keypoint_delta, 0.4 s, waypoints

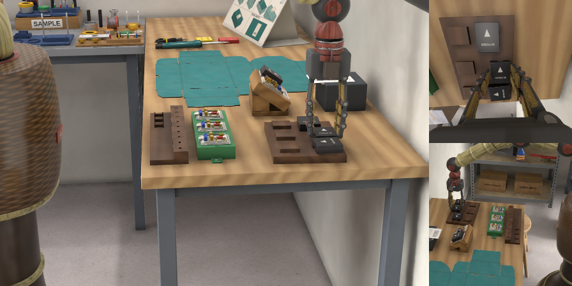R 246 555 1528, 0 100 0, 100 0 4, 49. Base. Camera 603, 0 36 93, 100 1 0

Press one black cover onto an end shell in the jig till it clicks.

R500491500510501500492501499 B500500500
